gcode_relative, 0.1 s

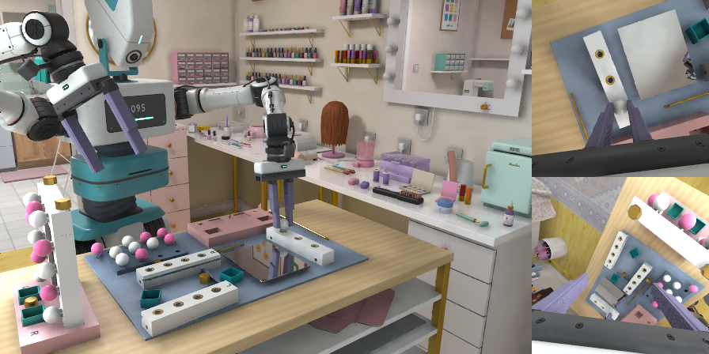R 508 -305 307, 36 25 -90, -91 -12 -39, 128. L 583 128 63, 15 -7 -99, -42 -91 0, 27. Base. Camera 1273 -780 503, -61 74 -27, 77 64 1

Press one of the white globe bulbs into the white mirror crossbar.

T2 G91 G1 X0.0 Y0.2 Z-3.5 A0.0 B0.0 C0.0 S0.2
